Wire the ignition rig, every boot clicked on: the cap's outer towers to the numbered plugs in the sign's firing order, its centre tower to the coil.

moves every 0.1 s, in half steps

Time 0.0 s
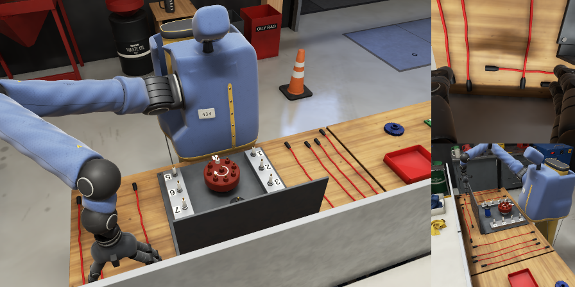C542 R427713355500600500596500530152t500408677i515590678m485590678e344611423

R502496502
R502494502
R502488504e498496498
R500480504e498486498
R500472502e498478498
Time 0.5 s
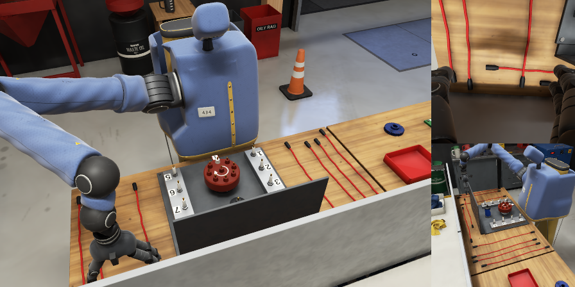C542 R427711355500600500596500530152t500408677i515590678m485590678e344608423

R502464502e498472498
R502456502e498464498
R502448504e498458500
R502442504e498458500
R502446502e500460500
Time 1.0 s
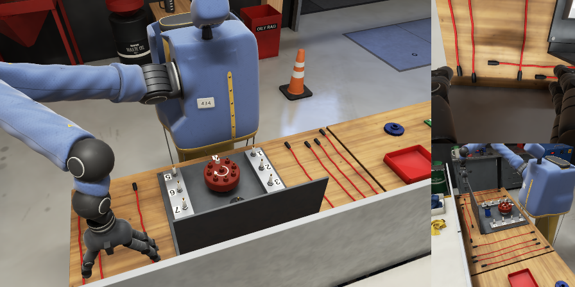C542 R427698355501600500595499530152t500408677i515590678m485590678e344597424

R500458502e500464498
R500458502e498464498
R502454502e498462498
R502452504e498462498
R502452504e498462498
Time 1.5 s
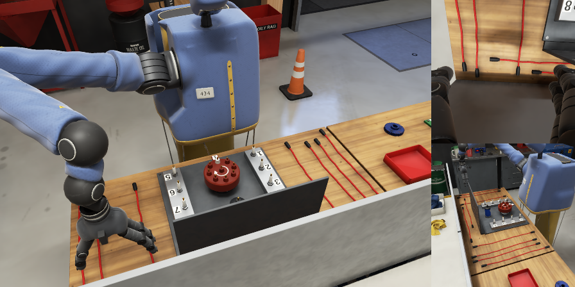C542 R427687355501600500595500530152t500408677i515590678m485590678e344586424

R502456504e498462498
R502456502e498462498
R502454502e498462498
R502452504e498460500
R502456504e498462500
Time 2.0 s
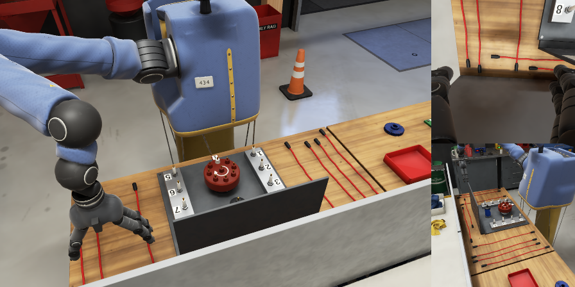C542 R427674355501600500596500530152t500408677i515590678m485590678e344574424

R500458502e498466498
R500456502e498466498
R502458504e498466498
R502458504e498464498
R502456504e498462498
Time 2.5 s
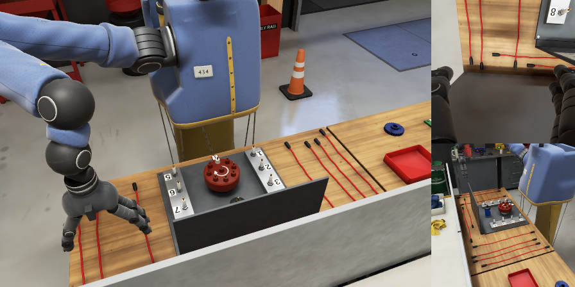C542 R427663355500600500596500530152t500408677i515590678m485590678e344563424

R502452502e498462498
R502452502e498462498
R502454504e498462498
R502454504e498462498
R502454504e498462498
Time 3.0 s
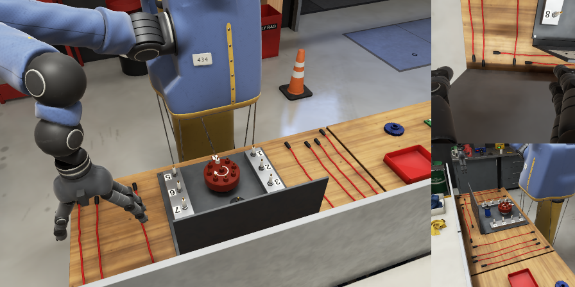C542 R427651355500600500596500530152t500408677i515590678m485590678e344551424

R502454502e498460498
R502460504e498462498
R502466504e498466496
R502474504e498478498
R502484502e498490498
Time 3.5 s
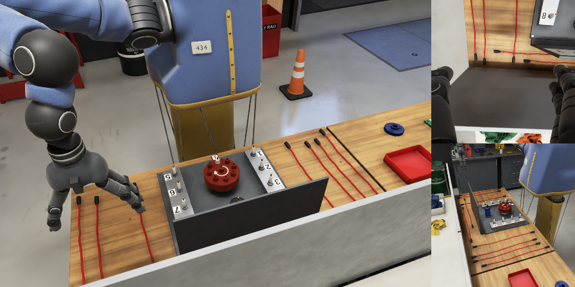C542 R427643355500600500596500530152t500408677i515590678m485590678e344540423

R500492502
hold
hold
hold
hold
B495501500
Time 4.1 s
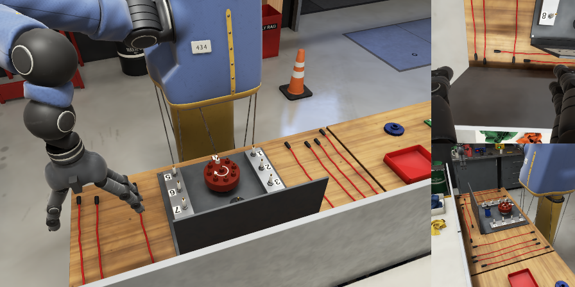C542 R426643355500600500596500530152t500408677i515590678m485590678e344540423

B487503500
B478506500
R502490512 B470508500
B462510500
B455511500
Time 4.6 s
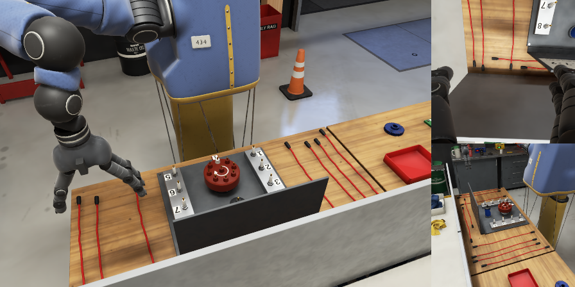C542 R426643369500600500596500530152t500408677i515590678m485590678e342540438

B449513500
B444514500
B439515500
B435516500
B433517499
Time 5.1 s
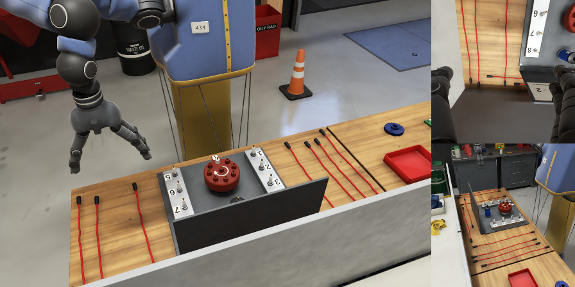C542 R424643401500600500595500530152t500408677i515590678m485590678e341540469

B432517499
B433517500
B434517500
B437516500
B440515500
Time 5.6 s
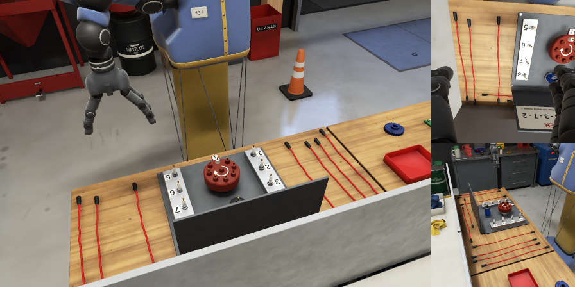C542 R422643438500600500596500530152t500408677i515590678m485590678e339540506

B445514500
B450513500
B456511500
B464509499
B472507499
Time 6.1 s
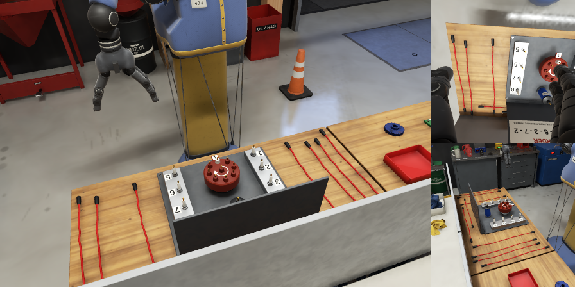C542 R420642465500600500596500530152t500408677i515590678m485590678e337540533

B481505500
B490503500
hold
hold
hold
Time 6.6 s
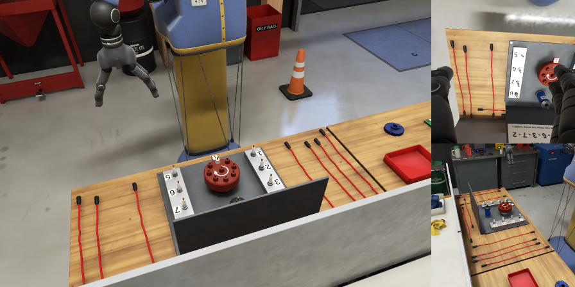C542 R420643470500600500596500529152t500408677i515590678m485590678e337540538

hold
hold
R500506504498500500500t500507500i500493500m500493500
R500524498496500500500t500512500i500488500m500488500
R496550492494502498500t500511500i500489500m500489500
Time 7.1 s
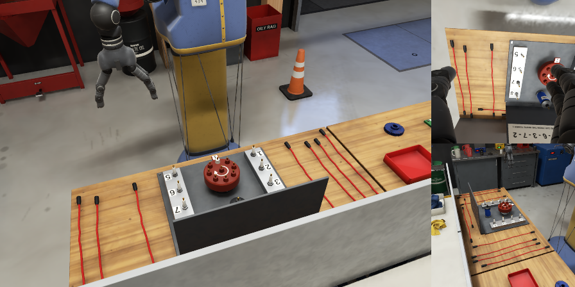C542 R419645470500600499596500529145t500415677i515583679m485583679e336541538

R492572490494502498500t500509499i500490499m500490499e480544493
R486598490494500498500t500507499i500489499m500489499e482550489
R484614491t500506500i500489500m500489500e481558485
R482622495498498500500t500506500i500488500m500488500e489560478
R478626497502496500500t500507500i500487500m500487500e495558476
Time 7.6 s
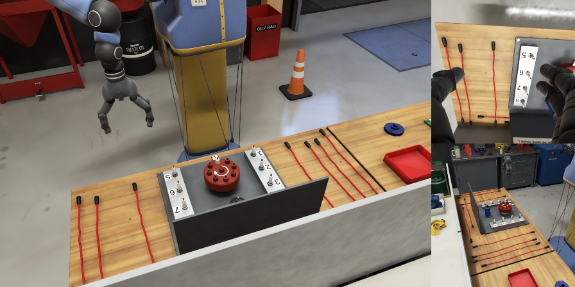C542 R415673466501600496596500529116t500427677i515566678m485566678e334554534

R476626497504494500500t500508500i500488500m500488500e503558472
R476626499504494502500t500508500i500488500m500488500e511556468
R478624499504498502500t500509500i500488500m500488500e513556468
R478622497t500509500i500488500m500488500e509558472
R480614495500502500500t500510500i500488500m500488500e509558474
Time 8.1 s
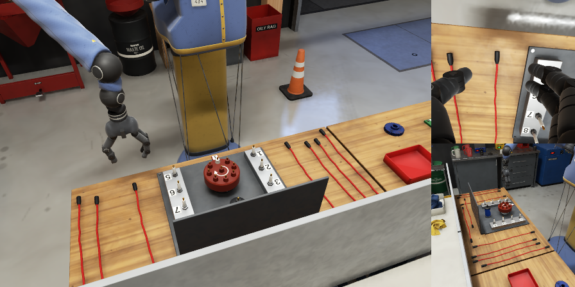C542 R409705465500600501595500532088t500439677i515549678m485549678e337568525

R486604496498504500500t500510500i500488500m500488500e509558476
R492584498t500510500i500488500m500488500e496570486
R496562500t500511500i500488500m500488500e488572494
R498538502t500512500i500488500m500488500e486558500
R500520504t500512500i500495500m500495500e486538504
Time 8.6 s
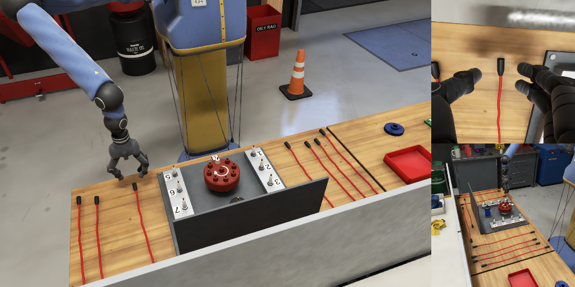C542 R406729463499600501595500530054t500454677i515531678m485531678e337584521

Rt500512500i500495500m500495500e494518502
Rt500512500i500497500m500497500
Rt500501500i500499500m500499500
Rt500509497i500491498m500491498
Rt500504500i500499500m500499500
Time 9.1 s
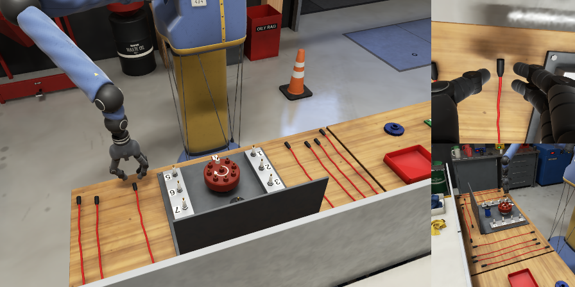C542 R406731463500600500595500530032t500469676i515524678m485524678e336585522

hold
Rt500500501i500501500m500501500
R502494504t500501500i500502500m500502500
hold
hold
Rt500501500
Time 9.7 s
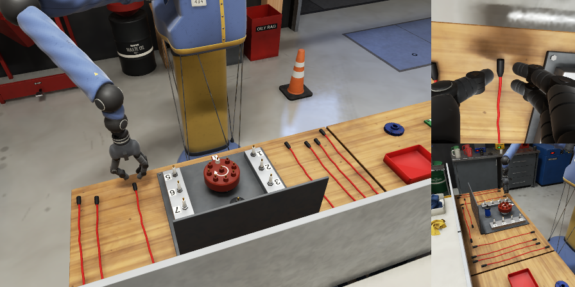C542 R406731464500600500595500530028t500474676i515524678m485524678e336585522

hold
R502500502
R500510500e496518500
R500522496500498500500e496536498
R498538492500496500500e498554496
R498546492498494500500e496560498
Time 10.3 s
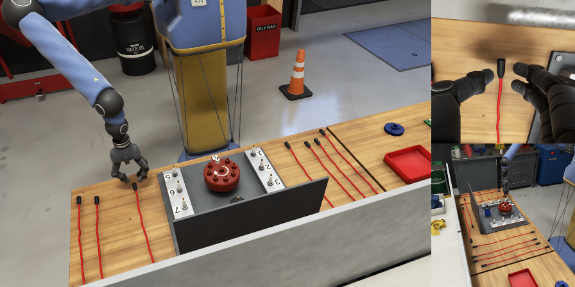C542 R406734462500600500595500531027t500474676i515524678m485524678e336592521

R498546496e496558500
R500532498e496546500
R502520502
R502506502
R502502504
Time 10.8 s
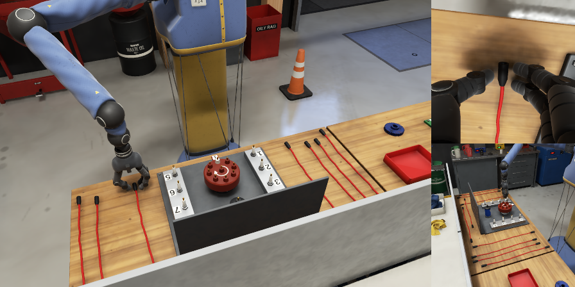C542 R405744461500600500594501533027t500474676i515524678m485524678e335601521

hold
hold
Rt500503500i500498500m500497500
Rt500504500i500496500m500496500
Rt500504500
Rt500504500i500496500m500496500
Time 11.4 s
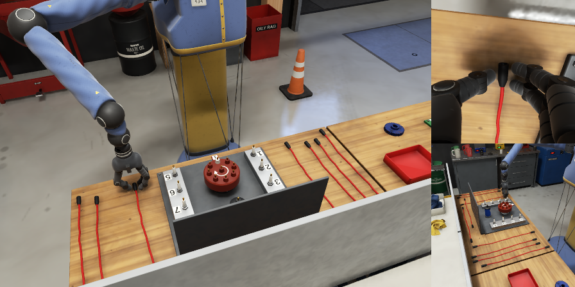C542 R405745461500600499594501533021t500478676i515521678m485521678e335601521

R502496502t500504500i500496500m500496500
Rt500504500i500496500m500496500
Rt500504500i500496500m500496500
Rt500504500i500496500m500496500
Rt500499500i500501500m500496500
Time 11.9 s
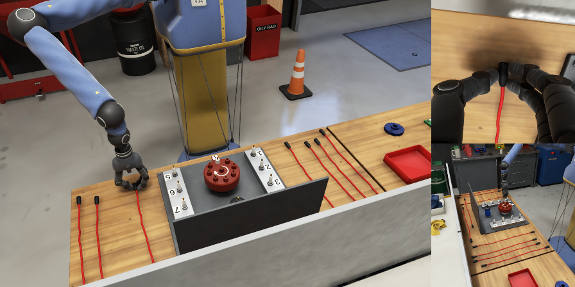C542 R405745461500600499594501533012t500482677i515517678m485516678e335601521

Rt500502499i500498499m500499499
Rt500509496i500493497m500495497
Rt500516493i500488496m500491496
Rt500518492i500487495m500488495
Rt500516493
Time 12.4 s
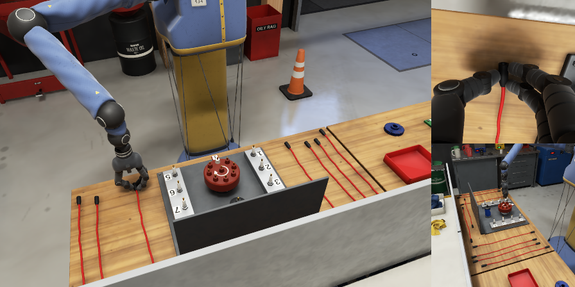C542 R405745461500600499594501533008t500485675i515516678m485515677e335601521

Rt500514494i500487495
R498498510m500487495
R495498518
R489498538
R482498561500502500500
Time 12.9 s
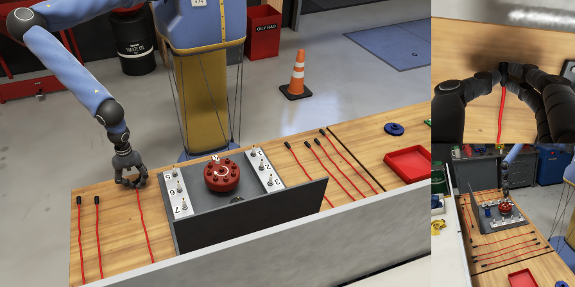C542 R404745465500600499594501533007t500486675i515516677m485515677e333601524

R477498581500504500500e455504542
R473498593502504500500e444512556
R475496587502504500500e446526558
R478498573e458518547
R488498548500502500500
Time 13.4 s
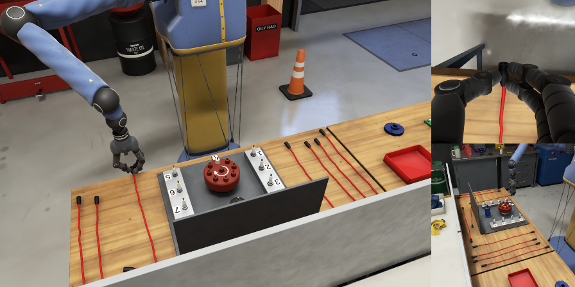C542 R397745486500600500595500530006t500486675i515515677m485514677e319605537

R495496528
R498496514
hold
hold
Rt500507497i500493497m500493497
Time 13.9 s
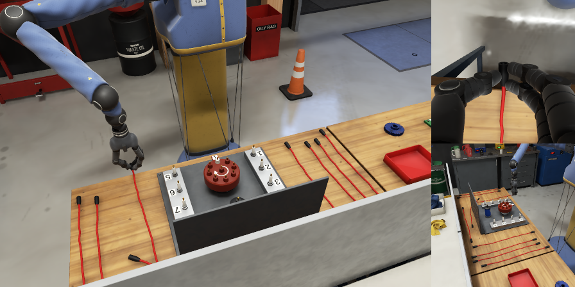C542 R396745490500600499595500530006t500486675i515515677m485514677e317605540

R502498502504500500500t500501500i500499500m500499500
R502504500514500504500t500499500i500501500m500501500
R504510498526500509500t500498500i500503500m500503500
R506512496528500511500t500497500i500504500m500504500
R506510496524500509500t500492500i500508500m500508500
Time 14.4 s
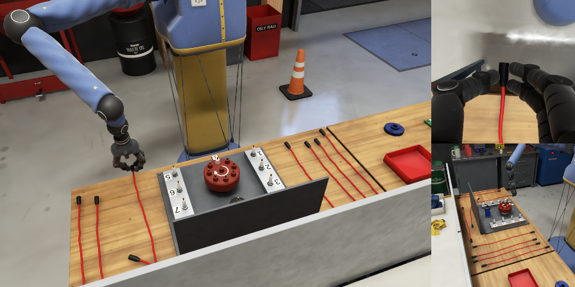C542 R397747489494598517595500530013t500482675i515518678m485518677e326605530

R502504502514500506500t500492500
Rt500493501i500505501m500505501
Rm500503501
hold
Ri500501500
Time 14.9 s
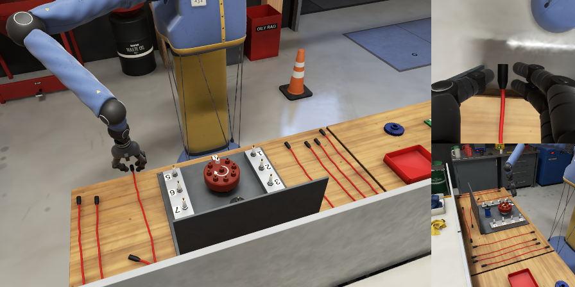C542 R397748490493598521595500530027t500474676i515524678m485524678e330606526

Rt500499500m500501500
hold
R502496502
hold
hold
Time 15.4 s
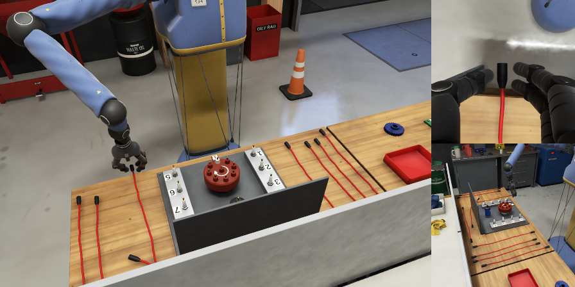C542 R397748489493598521595500530029t500474676i515525678m485525678e330606526

R502498502500492500500t500501500i500498500m500498500
R502498502502488500500t500504500i500494500m500495500
R500498502502492500500m500495500
Rt500504500i500494500m500495500
Rt500504500i500494500m500495500
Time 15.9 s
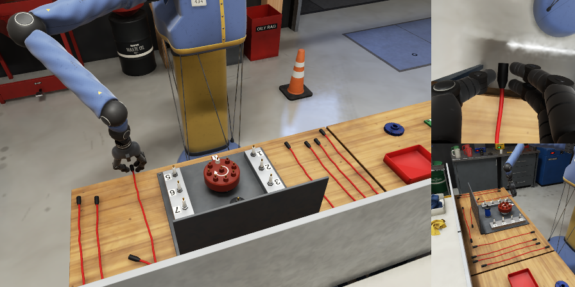C542 R397748489492597522594500535018t500478676i515518678m485519678e331606525

Rt500504500i500494500m500495500
Rt500504500i500494500m500495500
Rt500499500i500499500m500495500
Rt500499500m500494500
R502496502t500508497i500493497m500495498
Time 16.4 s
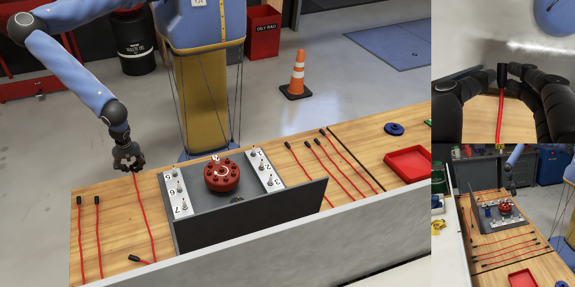C542 R397748489492597522594500535013t500479677i515515679m485513679e331606525

R502492502t500523490i500482492m500486493
R500488504500498500500t500529486i500478490m500482490
R500480512500490500500t500526487
R501472520498480500500t500526487m500481491
R499466530498466500500e490482508
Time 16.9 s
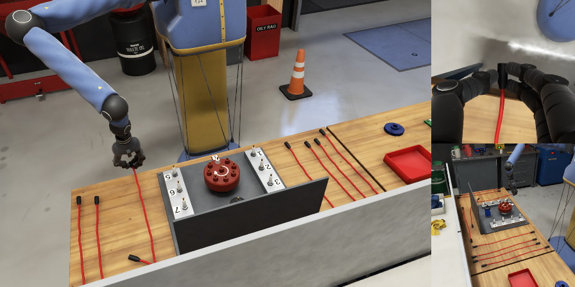C542 R396744492490597520589500545008t500482676i515513678m485513677e330604526

R497464542500450498500t500527486i500478490m500480491e486478514
R500464552500434498500t500528486e484484515
R500468560498422498500t500530485i500476489m500478490e479488521
R498470562498418498500t500532483i500475488m500477489e479490523
R496470564500416498500t500534480i500472486m500474487e473492529
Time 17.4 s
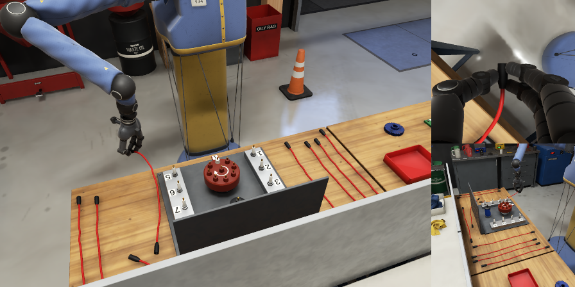C542 R395735506482598508541500591007t500483676i515513678m485513677e324599531

R500470560500416498500e465494537
R506470554498422494500e463498541
R517468537500438488500
R533466515499458482500
R552462484501484474500
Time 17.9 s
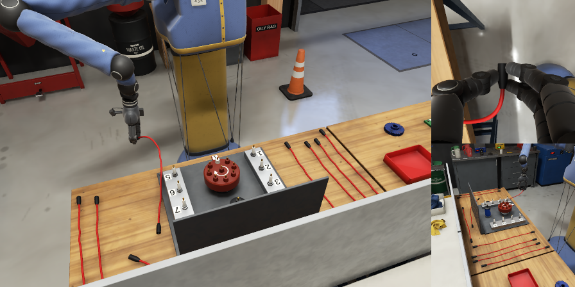C542 R400727515491600497485501599007t500483675i515513678m485513677e315598542

R569462462503506466500
R582460443503520458500
R590458433502530454500
R592458429500534452500e481504531
R592458429496536452500e481508529
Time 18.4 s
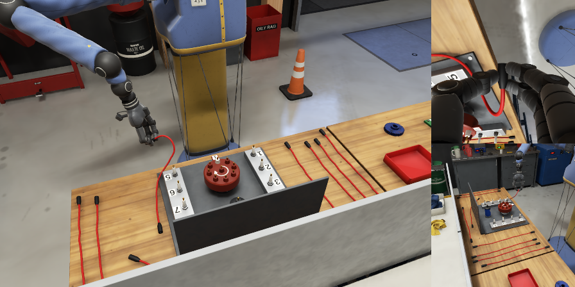C542 R424717498528596496507502600007t500483675i515513678m485513677e311598548

R592458429492536452500e481516529
R592458431490536452500e483516525
R594460433488536452500e490516514
R596460433484534454500
R596460431480534455500
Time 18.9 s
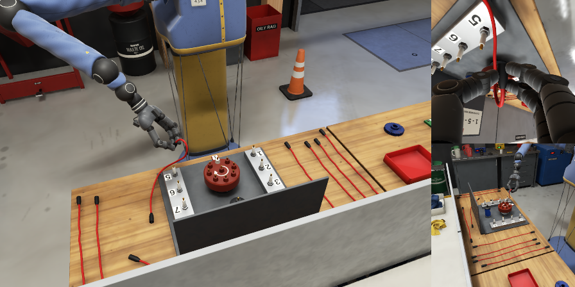C542 R450706478559576473538503592007t500483675i515513678m485513677e310601550

R596462433478534455500
R598468435481530457500
R598478439481524461500e542534447
R602492441481516467500
R604504443483508473500
